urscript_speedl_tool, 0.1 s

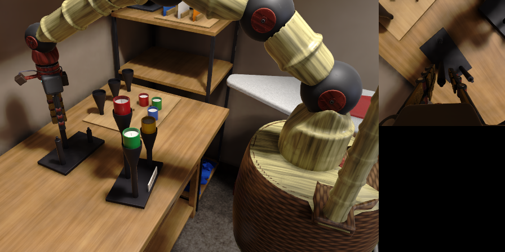R -393 597 851, 1 100 0, 48 -1 -88, 35. Base. Camera 728, 3 57 82, 100 -5 0

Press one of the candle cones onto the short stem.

speedl(in_tool([0.000, 0.000, 0.000, 0.00, 0.00, 0.00]), a=5)
rq_move(186)
set_base([0.000, 0.000, 0.00])
